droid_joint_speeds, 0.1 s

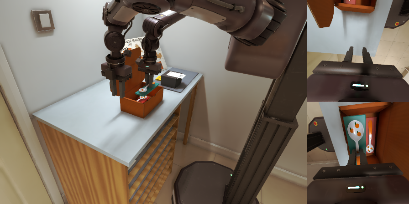R joints 96 0 -111 78 -70 10 79, 475 52 130, 0 1 -100, 100 0 0, 11. L joints 113 53 -123 101 -73 11 46, 484 292 182, 0 0 -100, -100 0 0, 28. Torso joints 759. Base. Camera 81 774 513, 39 -77 -51, -88 -47 4

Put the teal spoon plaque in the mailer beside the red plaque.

[-0.10, -0.03, -0.06, -0.05, 0.07, -0.07, -0.02, 1.00, 0.00, 0.00, 0.00, 0.00, 0.00, 0.00, 0.00, 0.74, -0.001, 0.000, 0.000, 0.00]
